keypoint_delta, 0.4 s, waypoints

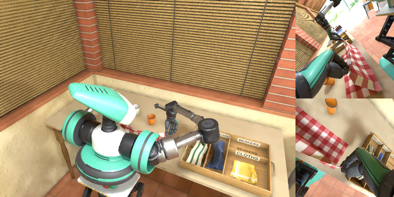R 116 927 1018, -24 85 -47, 37 53 77, 0, tips 13 38 124, 21 49 125, 4 50 126, -13 47 122, -28 49 109. L -191 929 1164, 25 96 -13, -86 28 42, 0, tips 12 -37 125, 21 -48 125, 4 -48 125, -13 -47 121, -28 -49 110. Base. Camera 1915, -1 54 84, 100 1 0

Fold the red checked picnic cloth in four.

R517520535497494492500500498t503509497i499495499m500497498l501501500 L519517529494502504494503504t503490497i499505498m500502499r500500500l500500500
